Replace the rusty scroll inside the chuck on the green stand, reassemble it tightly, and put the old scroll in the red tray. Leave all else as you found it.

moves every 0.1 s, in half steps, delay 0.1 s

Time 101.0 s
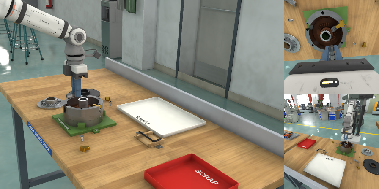C520 R439611544499600499556500417017e370520491

R586534406497500503500
R576556417496500501500
R569578427496500501500
R558592436497500503500
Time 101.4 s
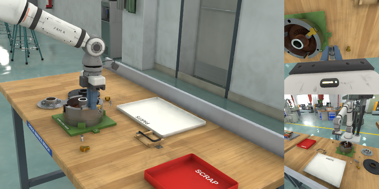C520 R456617525496600498556501417017e381523490

R549592447497500503500
R529580467
R514564485
R502544496
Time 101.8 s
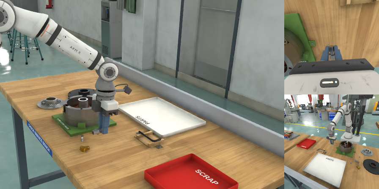C520 R467636514494600496556500417017e395529491

R500528500
hold
hold
R500504500500500500510
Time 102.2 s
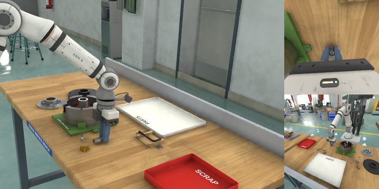C520 R467642514494600496556500417017e398530492

R500504500500500500507
hold
hold
R498494501
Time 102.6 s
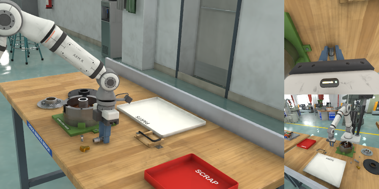C520 R467643514494600496556500417024e398531492

R498476501500498500500
R497454505500490500495
R490434522502460499500
R484428543502428499500
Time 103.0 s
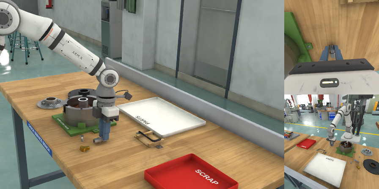C520 R467638514494600496559500419019e395529492

R479432555503406497500
R478442559503398497500
R476446561503394500500
R477450562503394500500
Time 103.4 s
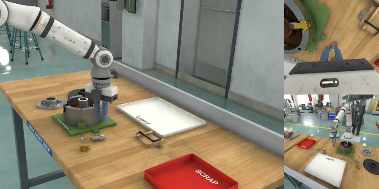C520 R463624524499600496595500468019e387525493

R477462562504394502500
R475472562504396502500
R475486562503396503500
R475498559503398503500
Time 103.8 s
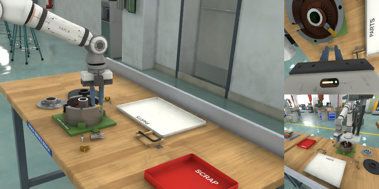C520 R458616538501600498591500542019e382524495

R480518550503412503500
R485532540503434503500
R490538522501464502500
R497534508500486500481
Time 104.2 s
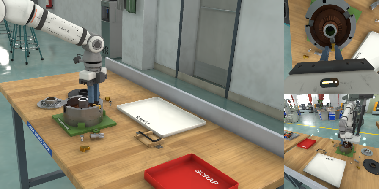C520 R453618548499600500548500587019e382525499

R500520500
hold
hold
hold
